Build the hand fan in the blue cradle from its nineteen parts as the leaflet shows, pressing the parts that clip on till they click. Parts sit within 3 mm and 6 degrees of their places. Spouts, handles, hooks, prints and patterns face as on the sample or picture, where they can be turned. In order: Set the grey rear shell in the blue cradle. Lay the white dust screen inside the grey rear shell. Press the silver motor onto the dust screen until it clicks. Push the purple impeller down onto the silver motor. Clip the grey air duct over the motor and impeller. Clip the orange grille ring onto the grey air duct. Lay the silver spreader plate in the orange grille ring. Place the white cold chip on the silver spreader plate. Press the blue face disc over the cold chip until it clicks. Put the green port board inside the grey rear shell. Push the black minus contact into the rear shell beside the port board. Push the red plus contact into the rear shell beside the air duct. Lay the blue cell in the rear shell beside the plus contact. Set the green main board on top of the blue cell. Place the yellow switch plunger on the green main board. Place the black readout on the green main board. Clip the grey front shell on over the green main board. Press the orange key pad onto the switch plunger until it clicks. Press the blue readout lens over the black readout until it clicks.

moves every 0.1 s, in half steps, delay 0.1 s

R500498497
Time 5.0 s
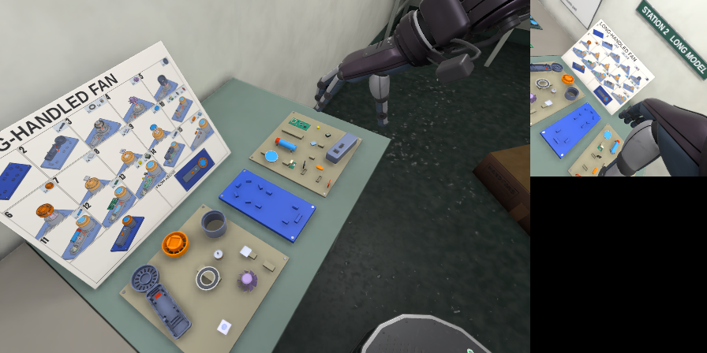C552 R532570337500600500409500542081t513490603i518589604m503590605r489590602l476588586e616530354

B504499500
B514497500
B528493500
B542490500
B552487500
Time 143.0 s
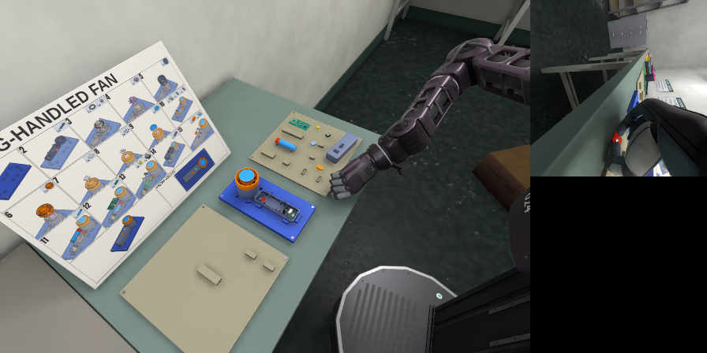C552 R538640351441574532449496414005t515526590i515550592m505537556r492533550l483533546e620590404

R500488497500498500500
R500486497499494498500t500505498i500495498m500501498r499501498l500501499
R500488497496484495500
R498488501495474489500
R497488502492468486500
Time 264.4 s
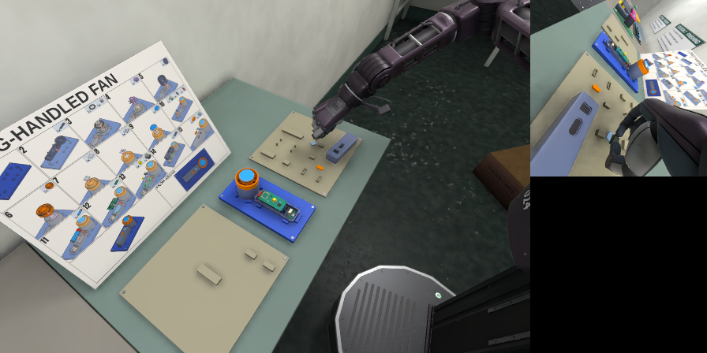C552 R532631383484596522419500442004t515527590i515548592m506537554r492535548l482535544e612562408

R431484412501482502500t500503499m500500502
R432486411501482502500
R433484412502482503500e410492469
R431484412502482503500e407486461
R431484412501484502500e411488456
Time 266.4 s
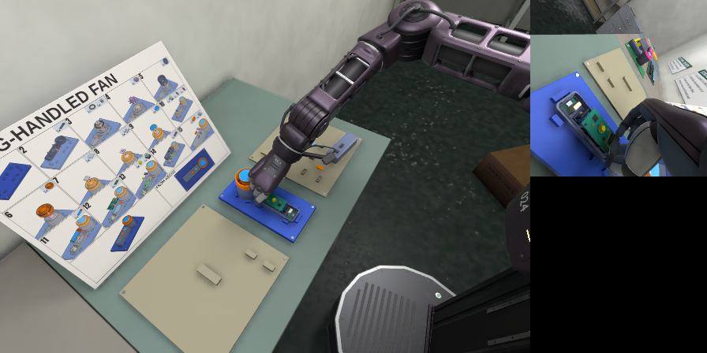C552 R496631340475595518442500419004t514527591i515548592m506537556r492535550l482534545e569564388

hold
hold
hold
Rt500502499i500499499
Rt501500500i500499500
Rt500498500i500502500
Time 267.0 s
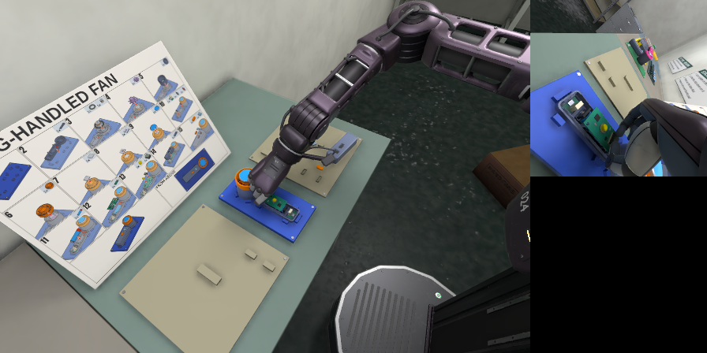C552 R496632340475595518442500419004t514527591i515548592m506537556r492535550l482534545e569565388

Rt500495500i500504500
hold
Rt500499500i499504500m500500502r500500501l500500501
R502486499m500499504r500500502l501499502
R502464499t500502500m500499504l501499503e505470504
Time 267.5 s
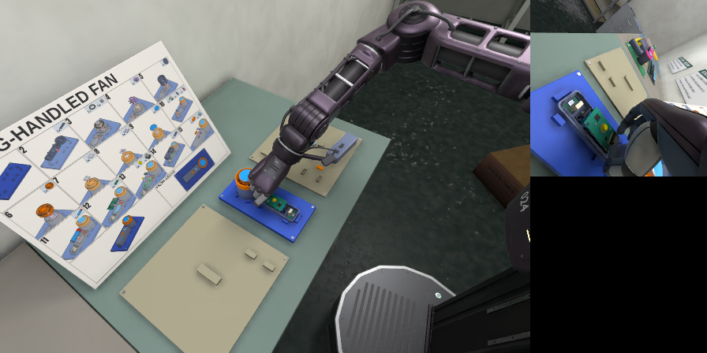C552 R496631340475595518442500419009t515523591i515554592m506537558r492535551l482534546e569565388

R500446497t499494500i499508500m500500503r500500502l500499503
R500440497m500500502l500499502
R502456496r500500502
R502476499l500500501
hold
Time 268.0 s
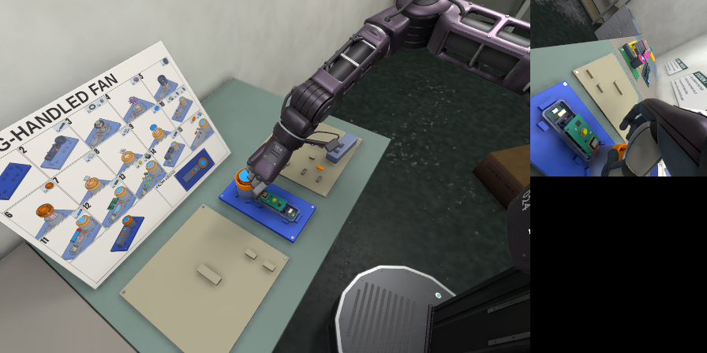C552 R496620340475595518442500419019t514518591i514561592m506536562r492535554l482533549e570557389

Rr500499501
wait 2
Rt500498503i500503504m500500504
Rt501491510i501512511m499502518
Rt500481513i503521512m498519535
Rt501476509i504521507m499547537
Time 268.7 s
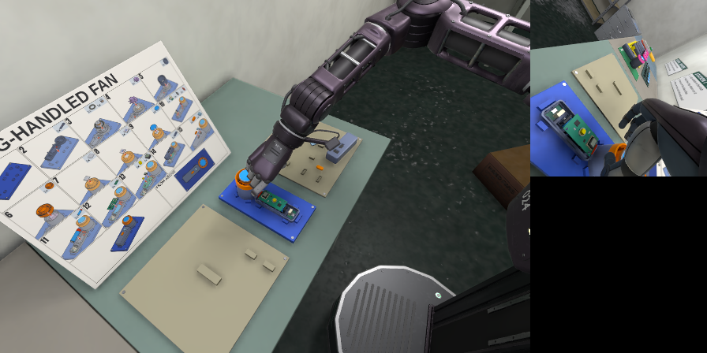C552 R496620340475595518442500419036t514508601i514575603m504539582r492534555l482533550e570557389

Rt499481502i505511502m501545523
Rt499491499m502533507
Rt499497499i502503500m501515500
Rt499499500
hold
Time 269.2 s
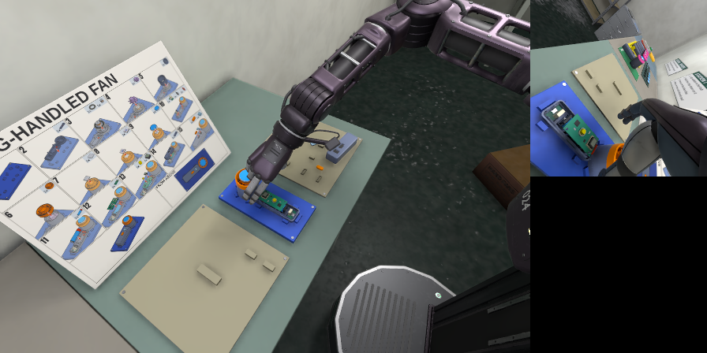C552 R496620340475595518442500419081t513490603i519589604m505589605r492534555l482533550e570557389

hold
hold
R502490499500494500500
R503482500499486498500t500505501i500493501m500494500
R510476507499476496500t500511501i500485501m500488500
R522480516497468492500t500514501i500486501m500488500
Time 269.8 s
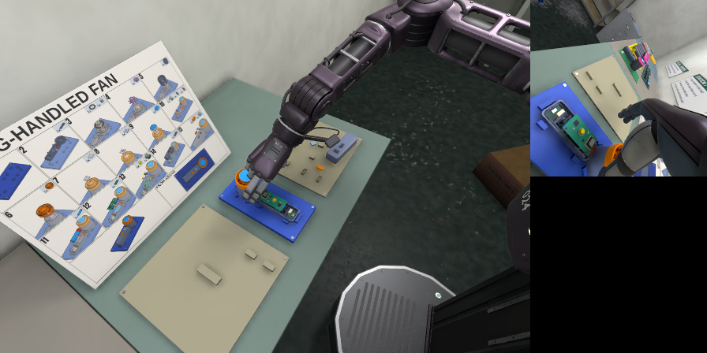C552 R496618340475595516447500415080t513493604i519584605m505586605r492534555l482533550e571557390

R537486527497462492500t500512500i501489500m500488500
R549492536495458494500t500505500i501496500m500495500
R559498543497460492500t500505500i500497500m500495500
R563502548499462491500t500504500i500499500m500499500e542518531
R561504547499462491500t500509500i499496500m500496500r500500499l501500499e541512525
